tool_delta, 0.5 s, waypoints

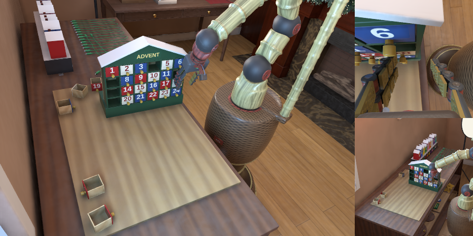R 100 624 972, -17 91 39, 91 -1 41, 59. Camera 778, 7 65 76, 99 -11 0

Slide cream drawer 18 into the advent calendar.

R485499493500500500501
